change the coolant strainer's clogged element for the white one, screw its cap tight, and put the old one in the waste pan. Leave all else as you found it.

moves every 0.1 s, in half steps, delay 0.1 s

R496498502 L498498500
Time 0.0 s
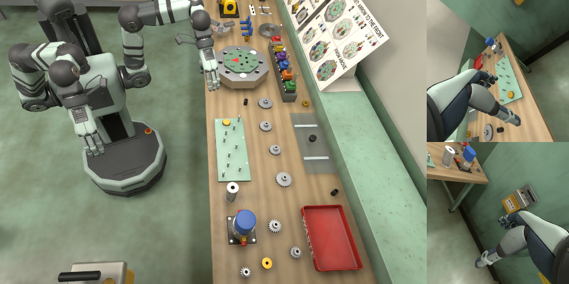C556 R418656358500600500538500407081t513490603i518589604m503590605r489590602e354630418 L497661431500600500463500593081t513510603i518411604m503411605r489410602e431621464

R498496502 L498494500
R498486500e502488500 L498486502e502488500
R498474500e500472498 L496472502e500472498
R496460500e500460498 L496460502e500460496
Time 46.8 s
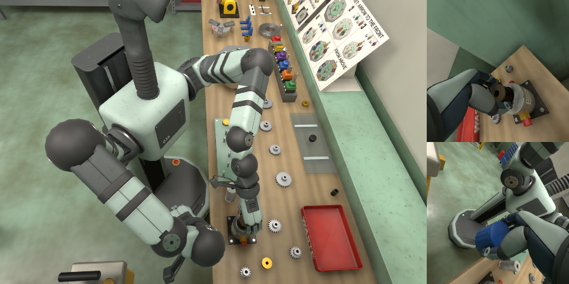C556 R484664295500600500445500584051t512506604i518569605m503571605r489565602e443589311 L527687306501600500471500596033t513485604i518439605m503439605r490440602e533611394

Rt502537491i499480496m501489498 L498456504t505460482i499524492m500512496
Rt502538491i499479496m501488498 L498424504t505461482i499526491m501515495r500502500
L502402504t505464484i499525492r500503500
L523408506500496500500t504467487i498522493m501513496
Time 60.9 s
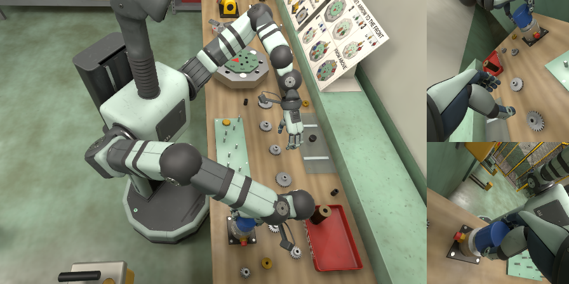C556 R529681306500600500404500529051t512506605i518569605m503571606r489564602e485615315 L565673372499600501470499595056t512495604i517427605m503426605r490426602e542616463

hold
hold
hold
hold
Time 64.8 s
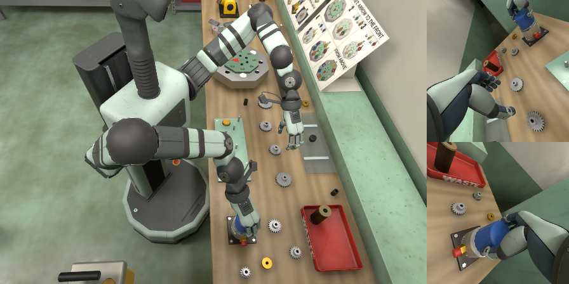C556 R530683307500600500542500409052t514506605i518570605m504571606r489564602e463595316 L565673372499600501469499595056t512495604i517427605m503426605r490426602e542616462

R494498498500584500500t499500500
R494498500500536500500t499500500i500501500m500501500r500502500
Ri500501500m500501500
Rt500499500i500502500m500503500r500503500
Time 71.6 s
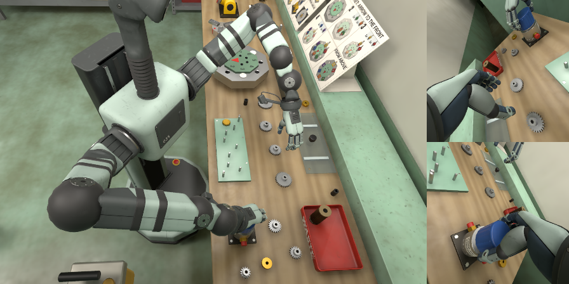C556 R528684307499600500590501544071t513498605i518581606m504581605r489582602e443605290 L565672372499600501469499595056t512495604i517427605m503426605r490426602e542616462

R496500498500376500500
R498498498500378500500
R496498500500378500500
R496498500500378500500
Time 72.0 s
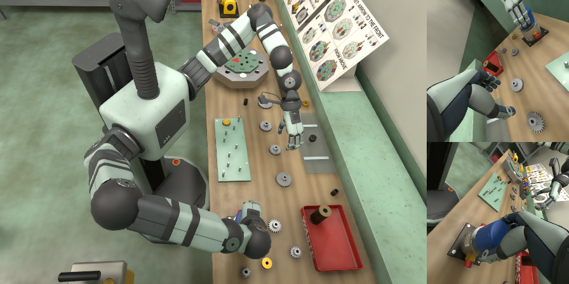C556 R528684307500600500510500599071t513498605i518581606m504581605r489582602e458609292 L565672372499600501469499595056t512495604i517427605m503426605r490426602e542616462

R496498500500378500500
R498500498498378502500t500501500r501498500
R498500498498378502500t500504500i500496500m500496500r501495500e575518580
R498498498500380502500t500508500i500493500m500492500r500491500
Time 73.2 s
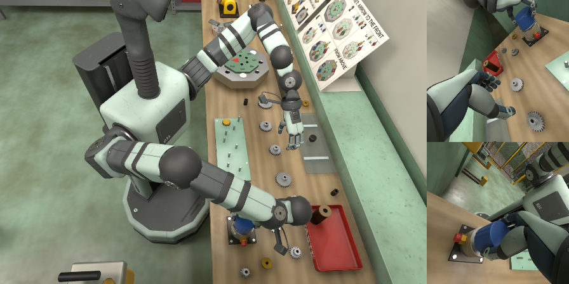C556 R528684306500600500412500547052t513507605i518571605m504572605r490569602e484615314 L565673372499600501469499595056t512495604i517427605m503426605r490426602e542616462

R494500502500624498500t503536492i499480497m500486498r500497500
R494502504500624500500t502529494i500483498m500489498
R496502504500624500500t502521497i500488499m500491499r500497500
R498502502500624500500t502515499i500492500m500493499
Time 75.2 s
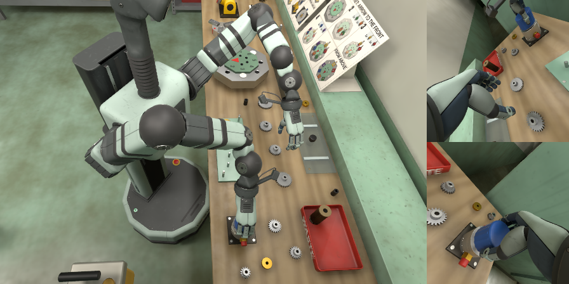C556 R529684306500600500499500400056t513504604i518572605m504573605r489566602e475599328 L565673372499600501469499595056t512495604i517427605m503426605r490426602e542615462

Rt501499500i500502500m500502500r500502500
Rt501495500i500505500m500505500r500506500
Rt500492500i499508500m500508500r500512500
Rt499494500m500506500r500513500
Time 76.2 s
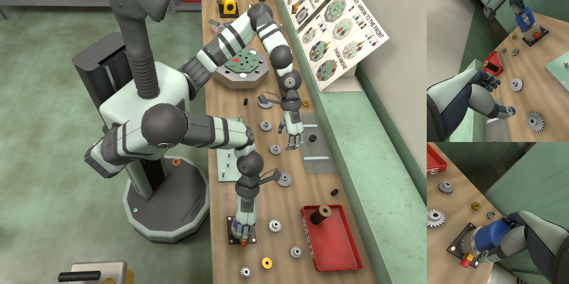C556 R529684307500600500495500400072t513497604i517581605m504581605r489582602e476599329 L565672372499600501469499595056t512495604i517427605m503426605r490426602e542616462

R498498498500402500500
R494498500500378500500
R494500502500378500500
R496500502502380500500e411510387
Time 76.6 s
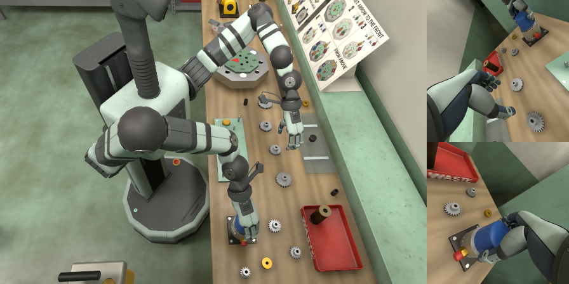C556 R529684307499600500549500413071t512497604i518581605m504581605r489582602e465594320 L565672372499600501469499595056t512495604i517427605m503426605r490426602e542615462

R498500502502382500500
R496500500502382498500
R496500500502382498500
R496500500500380500500
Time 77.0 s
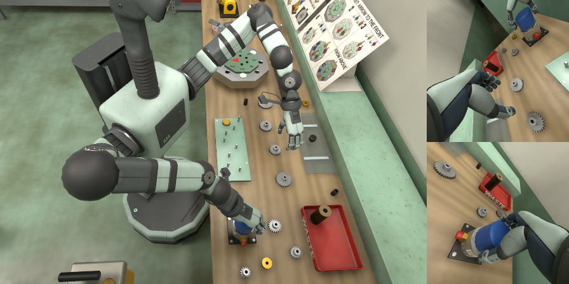C556 R529684307499600500598501480071t512497604i518581605m504581605r489582602e447598298 L565672372499600501469499595056t512495604i517427605m503426605r490426602e542616462

R496498500500378500500
R496498500500376500500
R496500498500376500500
R496500498500376500500
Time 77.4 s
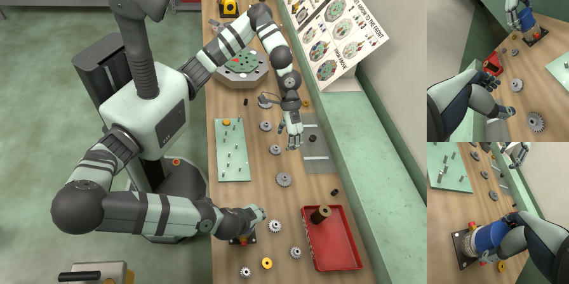C556 R529684307500600500578501563071t512497604i518581605m504581605r489582602e445606289 L565672372499600501469499595056t512495604i517427605m503426605r490426602e542616462

R496500498502376500500
R496498500500376500500
R496498498500376502500
R496498500500378502500
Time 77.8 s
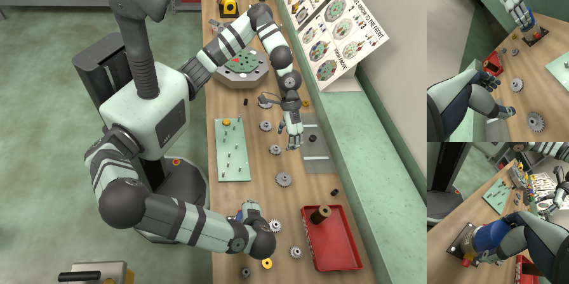C556 R528684307501600500511500599071t512497604i518581605m504581605r489582602e464611294 L565672372499600501469499595056t512495604i517427605m503426605r490426602e542616462

R496500500500378502500t500501500m500499500
R498500498498378500500t500505500i500496500m500496500r500496500e573518580
R498498498498380500500t500508500i500492500m500492500r500493500
R498496500500418502500t500505500i500490500m500495500r500490500
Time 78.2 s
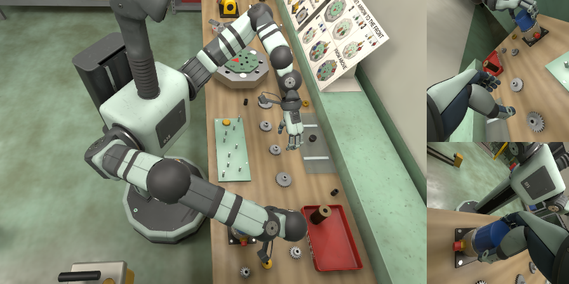C556 R528685306500600500422500562069t513499604i518581605m504580605r489581602e481615309 L565673372499600501469499595056t512495604i517427605m503426605r490426602e542616462

R496498500500466502500t500505500i500496500m500495500r500495500
Rt500505500i500496500m500495500r500495500
Rt500514500i500494500m500496500r500496500
Rt502531495i500484499m500493499
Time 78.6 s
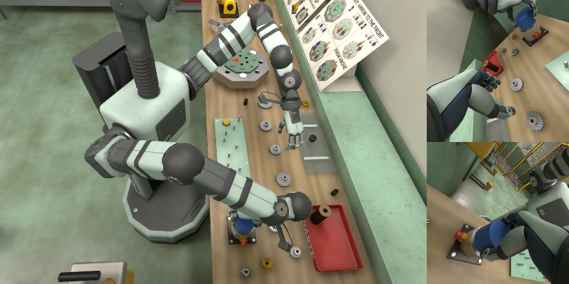C556 R528684306500600500404500529056t512504604i518573605m504573605r489573602e486616316 L565672372499600501469499595056t512495604i517427605m503426605r490426602e542615462

Rt504544488i500477497m500489498
R496500500500518498500t504539490i499479497
R494500502500564498500t503537490i499478496m500487497r500498500
R494500502500604498500t502530493i498482497m500490498r500497500
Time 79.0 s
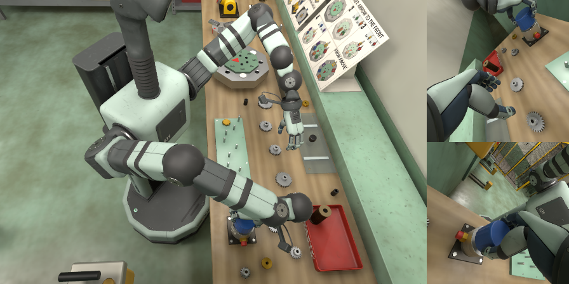C556 R529684306500600500406500534051t513508605i519572606m503572605r489569602e485615315 L565673372499600501469499595056t512495604i517427605m503426605r490426602e542616462

R494500502502622500500t501522497i499487499m500492499
R496500504502626500500t500515498i499491499m500495499
R496500504500624500500t500511499i499493500m501496500
R498500504500624500500t500508500i499495500m501497500
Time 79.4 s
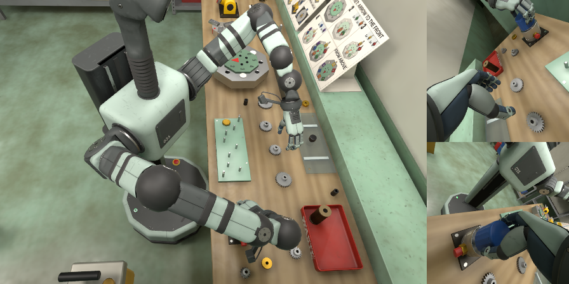C556 R528684307500600500460500591052t513507605i518571605m503572605r489567602e473613300 L565672372499600501469499595056t512495604i517427605m503426605r490426602e542616462

R498500504500622498500t500507500i499496500e403488444
R500500502500622498500t501510500i499495500
R500500502500622500500t501517499i499493500m500496500
R502500502500622500500t503523497i499488499m500493499
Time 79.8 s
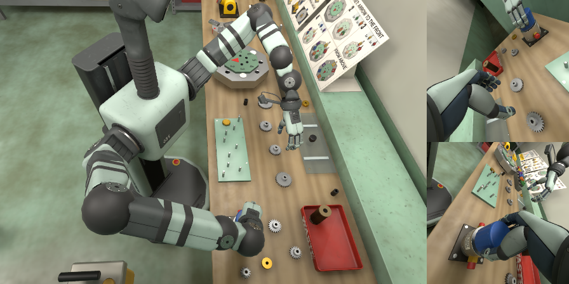C556 R528684307500600500536500593054t512505604i518571605m504572605r489566602e452609289 L565672372499600501469499595056t512495604i517427605m503426605r490426602e542616462

R502502500500624498500t503524497
R502502500500624498500t503523497r500497499
R502500500500622500500t502520498i499489499
R502500498498618500500t501517498i499490499m500493499e551458564
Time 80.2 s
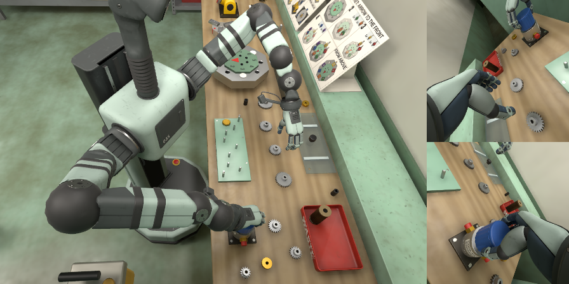C556 R529684307500600500598500520052t512507604i518571605m504572605r489566602e442604290 L565672372499600501469499595056t512495604i517427605m503426605r490426602e542616462

R502500498498616500500t501515499i499491500
R500500498500618500500m500494500
R500500496500622498500t500514499m500495500r501499500
R500500496498624498500t500510500i500494500m500497500
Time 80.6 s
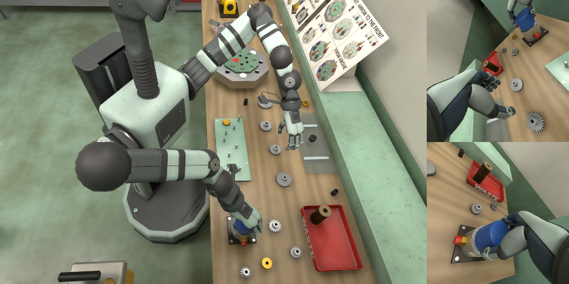C556 R529684307499600501580501440053t513506604i518572605m503572605r489565602e456595307 L565672372499600501469499595056t512495604i517427605m503426605r490426602e542616462

R498500496498624500500t500503500i500499500m500499500r500499500
R498500496500612500500t500501500i500501500m500501500r499500500
R496500498500570498500t501500500r499501500
R496500500500526498500t501500500i500501500m500501500r500502500
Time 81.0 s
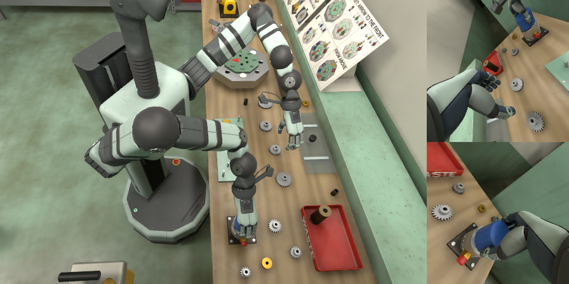C556 R529685307499600500506500400055t513505604i518572606m503572606r489566602e475599326 L565673372499600501469499595056t512495604i517427605m503426605r490426602e542615462

Rt501499500i500502500m500501500
Rt500497500i500504500m500504500r500504500
Rt500493500i499508500m500507500r500509500
Rt499493500i500507500m500507500r500514500
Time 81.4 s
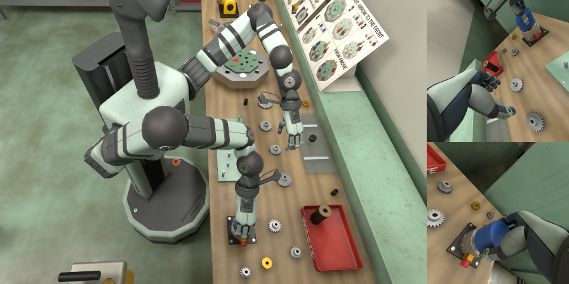C556 R529685307500600500494500400058t513504604i518575606m503574606r489568602e477600328 L565672372499600501469499595056t512495604i517427605m503426605r490426602e542615462

R498498498500478500500
R498498498500430500500t500499500
R496498500500392500500
R494500502502378500500
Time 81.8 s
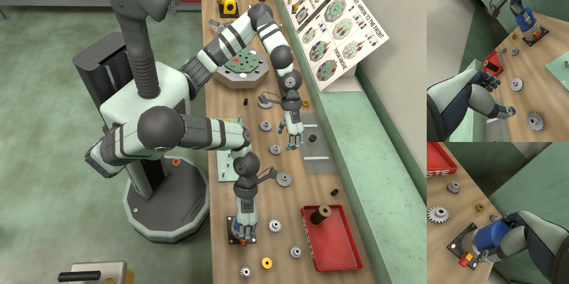C556 R530685306499600500516500401072t513497604i518581606m503581606r489581602e472597325 L565673372499600501469499595056t512495604i517427605m503426605r490426602e542616462

R496500502502378500500
R498500502502382500500r501500500
R498500500500382498500
R496500500500382498500
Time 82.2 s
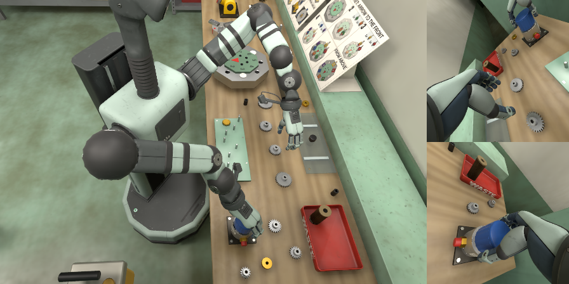C556 R529685307499600500580501440071t513497604i518581606m503581606r489582602e454595306 L565672372499600501469499595056t512495604i517427605m503426605r490426602e542616462

R496498500502382500500
R496498500502380500500e481552441
R496498498502376500500
R496500498500376500500
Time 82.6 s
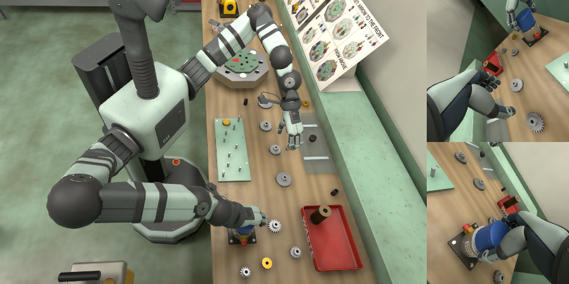C556 R529685308499600500595501531071t513497604i518581606m503581606r490582602e443605290 L565672372499600501469499595056t512495604i517427605m503426605r490426602e542616462

R496498498500378500500
R496500498500376500500
R498498498500376500500
R496500500500376500500
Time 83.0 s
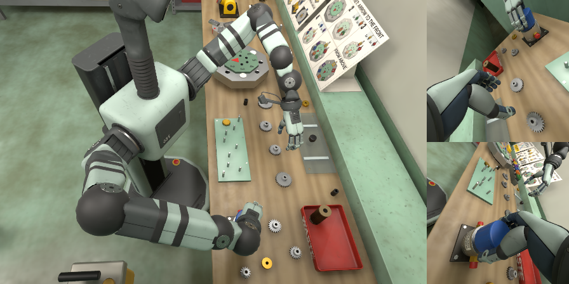C556 R528685307500600500545500589071t513497604i518581606m503581606r490582602e455610290 L565672372499600501469499595056t512495604i517427605m503426605r490426602e542616462

R496498500500378502500
R496498498500378502500
R498498498500376500500t500503500i500499500m500498500r500497500
R498500498500376500500t500506500i500495500m500495500r500493500
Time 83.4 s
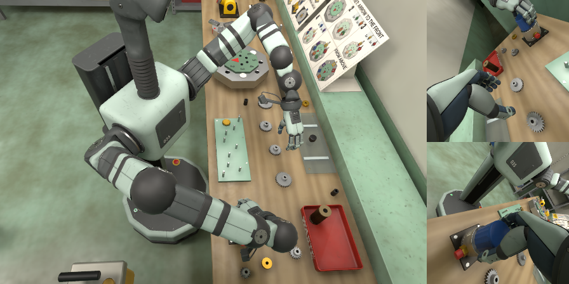C556 R528685307500600500449500586071t513497604i518581606m503581606r490582602e475614302 L565672372499600501469499595056t512495604i517427605m503426605r490426602e542616462

R498498500498392502500t500509500i500492500m500491500r500494500e552510578
R496498500498438502500t499505500i500490500m500495500r500494500
R496498500500480500500t499505500i500496500m500495500r500494500
Rt499500500i500496500m500496500
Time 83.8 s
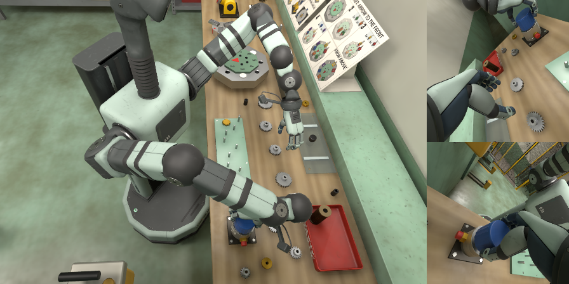C556 R529685307500600500405500530057t513504605i518574606m503574606r490575602e486615316 L565672372499600501469499595056t512495604i517427605m503426605r490426602e542615462

Rt500513500i500495500r500495500
Rt502530496i499485499m500493499
Rt505545487i499477496m501488497
R496500500500536500500
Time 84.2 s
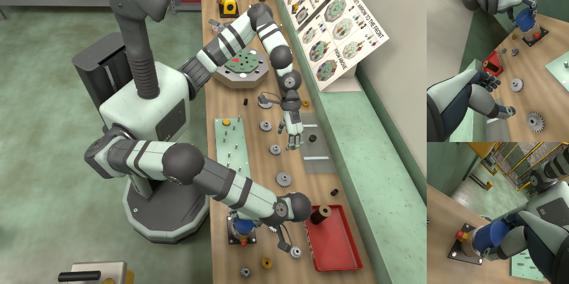C556 R529685306500600500404500530053t512506605i518572606m503572606r490569602e486615316 L565672372499600501469499595056t512495604i517427605m503426605r490426602e542616462

R494500500500584500500t504540488i499477496m501486497r500498500
R492500501500614498500t503534491i499480497m500488498
R492500503500624500500t502526495i499484498m500491499
R494500504502626500500t502519497i499489499m500493499r500498500
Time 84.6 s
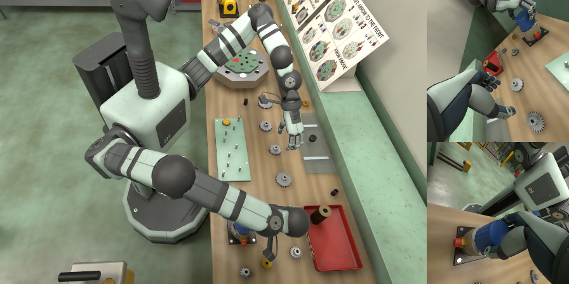C556 R529685306500600500429501571052t513508605i518572605m503572605r490568602e480615307 L565673372499600501469499595056t512495604i517427605m503426605r490426602e542616462

R496500504502626500500t502514499i499492500m501495500
R498500504500624500500t502511500i500495500m501496500r500499500
R498500504500624500500t501508500i500496500m501497500e401490446
R498500502500626500500t501508500i500497500r500501500
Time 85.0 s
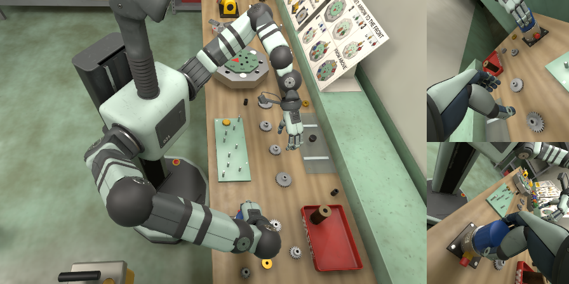C556 R528685307500600500500500600053t513506604i518572605m503572605r490567602e461610293 L565672372499600501469499595056t512495604i517427605m503426605r490426602e542616462

R498502502500626500500t502514500i499494500m500496500r500499500
R500502502500624500500t503521498i499490499m500494499r500498500
R500500502500624500500t503527496i499486499m500492499r500497500
R500500502500624500500t503528496i499486499m500491499r500497500
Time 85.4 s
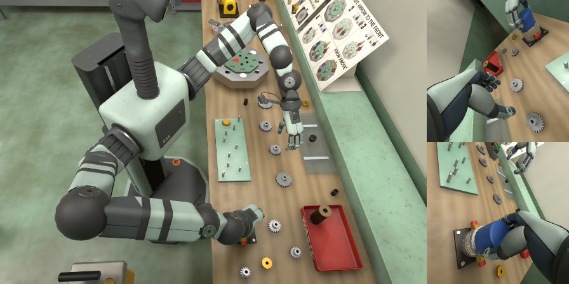C556 R529685307499600500578501563054t512506605i518572605m503572605r490567602e444607288 L565672372499600501469499595056t512495604i517427605m503426605r490426602e542616462

R500502502498622500500t503526496m500492499r500497500e530458552
R502500500498618498500t503524497i499487499
R502500500498614498500t503522497i500488499m501493499r500498500e579462588
R500500500498616500500t502521497i500489499m501494499r500499500
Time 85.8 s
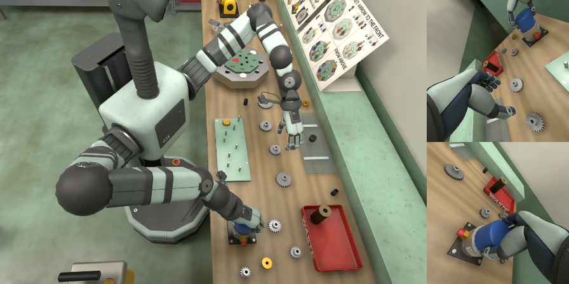C556 R529685307499600501595501470052t513507605i518571605m503572605r489566602e448599298 L565672372499600501469499595056t512495604i517427605m503426605r490426602e542616462

R500500498500620500500t501520497i500490499
R500500498498624498500t501511500i499494500m500497500
R500500498498626498500t500501500i499500500m499500500r501500500
R500498498498602498500t501500500i500501500m500501500r500501500e573532580
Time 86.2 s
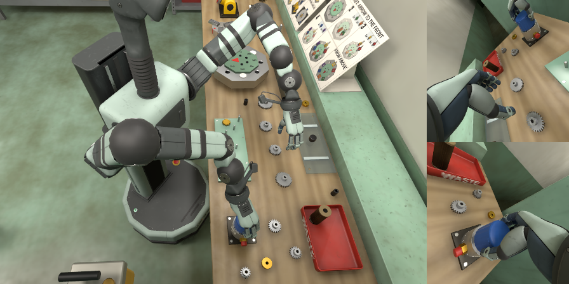C556 R529685307499600501551501414053t513506604i518571605m503572605r489566602e467596319 L565672372499600501469499595056t512495604i517427605m503426605r490426602e542615462

R498498500500556498500t501500500i500501500m500501500
Rt502500500i500501500m500501500r500501500
Rt501500500i500501500m500501500r500501500
Rt501496500i500505500m500504500r500505500
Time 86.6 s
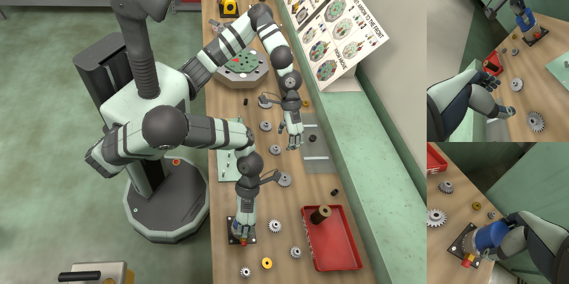C556 R529685307500600501495501400057t513504604i518573605m503573605r489568602e476600328 L565673372499600501469499595056t512495604i517427605m503426605r490426602e542616462

Rt500492500i500508500m500507500r500511500
Rt500493500m500507500r500513500
R498500498500464502500t499497500
R498500498500416502500
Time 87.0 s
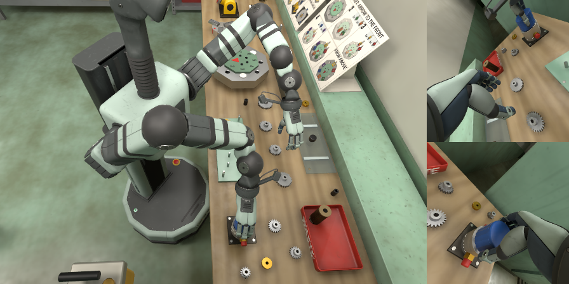C556 R529685307500600500495500400070t513497604i518580605m503579605r489577603e476600329 L565672372499600501469499595056t512495604i517427605m503426605r490426602e542616462

R496498500500386500500
R494500502500378498500
R496500502502378498500
R498500502502382500500
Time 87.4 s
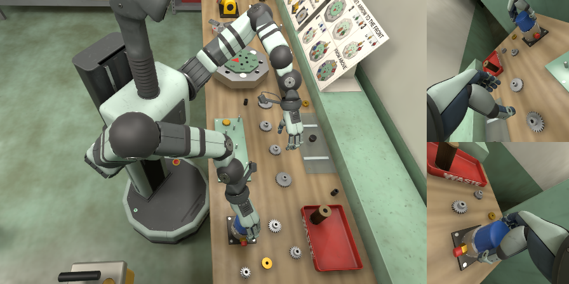C556 R529685307499600500562500422071t513497604i518581605m503581605r489582602e462594316 L565672372499600501469499595056t512495604i517427605m503426605r490426602e542616462

R498500500502382500500
R496500500500382500500
R496498500502382498500
R496498500502378498500
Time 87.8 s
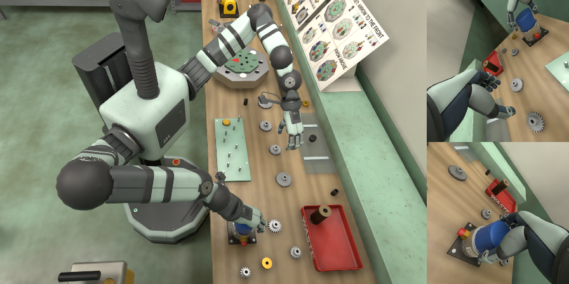C556 R529685307499600500600501495071t513497604i518581605m503581605r489582602e445600295 L565672372499600501469499595056t512495604i517427605m503426605r490426602e542616462

R496498498500376500500
R496500498500376500500
R498500500500376500500
R496500498500378500500
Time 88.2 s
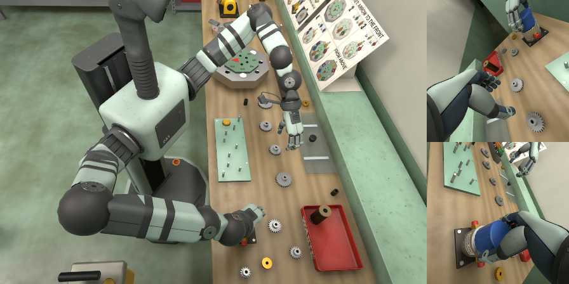C556 R529685307500600500567500575071t513497604i518581605m503581605r489582602e448607289 L565672372499600501469499595056t512495604i517427605m503426605r490426602e542616462

R496498498500378500500
R496498498500378502500
R496498500500378502500
R496498500500376502500
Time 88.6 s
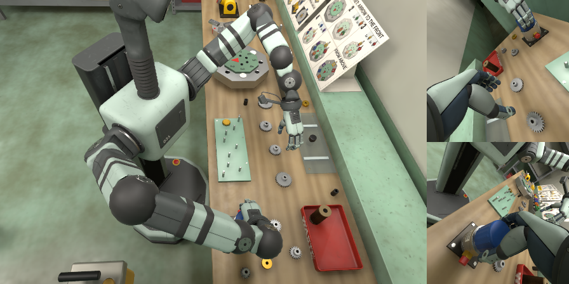C556 R529685307500600500484500599071t513497604i518581605m503581605r489582602e467612296 L565672372499600501469499595056t512495604i517427605m503426605r490426602e542616462

R498498498500376500500t500504500i500496500m500497500r500497500e577520578
R498498498498378500500t500507500i500493500m500493500r500494500
R498498500498404500500t500510500i500490500m500490500r500491500
R496498500498452502500t500511500i500489500m500489500r500489500
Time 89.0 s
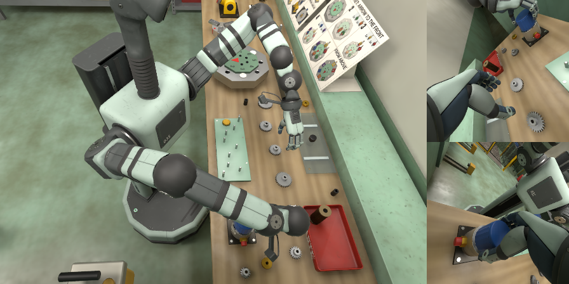C556 R529685306500600500413500549065t513501605i518577605m503579605r489579602e483615312 L565672372499600501469499595056t512495604i517427605m503426605r490426602e542616462

R496498498500488500500t500504500i500497500m500499500r500493500
Rt501518499i500490500m501497499
Rt502535493i499481498m501493498
R496500500500526500500t504545487i499475496m501488498
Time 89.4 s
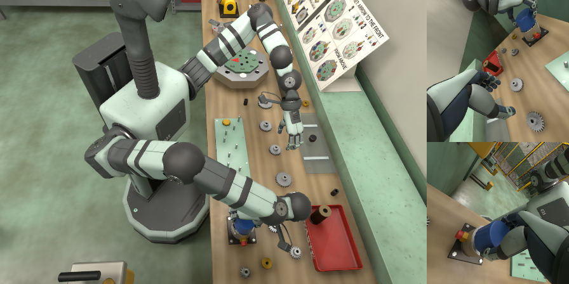C556 R529685306500600500404500529054t512506604i518573605m503573605r489569602e486615317 L565672372499600501469499595056t512495604i517427605m503426605r490426602e542616462

R496500502500568500500i499475496
R494500502500600500500t504544485i499471494m500484497r500497500
R494502502502614498500
R494502504502616498500r500497500
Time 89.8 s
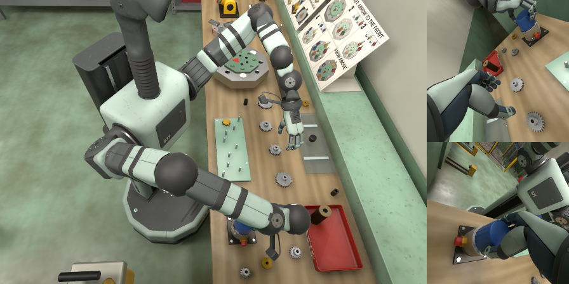C556 R529685306500600500424500565051t512509605i519572605m503573605r489569602e481615308 L565673372499600501469499595056t512495604i517427605m503426605r490426602e542616462

R496502504500614500500r501493499
R498502504500614500500
R498502504500614500500
R498502504502614500500t504545484r500495499
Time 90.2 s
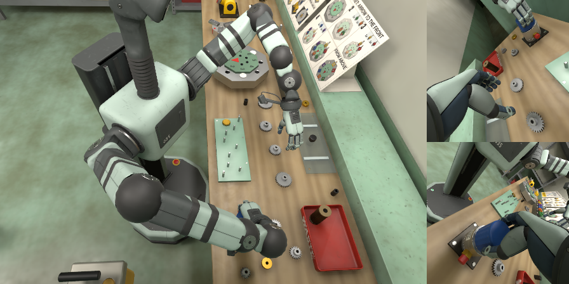C556 R528685307500600499496501600051t513508605i519572605m503572605r490566602e465611295 L565672372499600501469499595056t512495604i517427605m503426605r490426602e542616462

R500502504500614500500e417492463
R500502504500614500500
R500502502500614498500r501497500
R502502502500614500500
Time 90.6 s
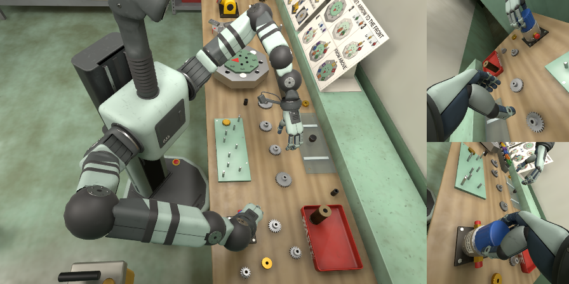C556 R528685307499600500571501570051t513508605i519571605m503572605r489565602e447608288 L565672372499600501469499595056t512495604i517427605m503426605r490426602e542615462

R502502502500614500500
R502502500498602500500
R502502500498580498500
R502502500498566500500t505545484r500495499
